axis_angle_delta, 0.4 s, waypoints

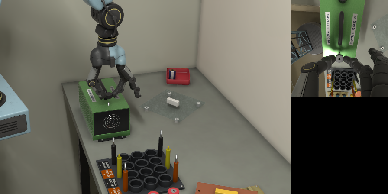R 480 -25 161, 0 0 -100, 97 -23 0, 20, tips 0 -23 175, 30 95 176, 0 20 177, -30 94 176. Base. Camera -179 -1329 922, 46 75 -47, 86 -52 2

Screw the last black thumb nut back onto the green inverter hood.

position: 0.0 0.0 -1.0; gripper: 0.6; thumb: 0.0 0.9 -0.3; index: 0.0 0.0 0.0; middle: 0.0 -1.4 -0.5; ring: 0.0 0.0 0.0
base: 0.0 0.0 0.0
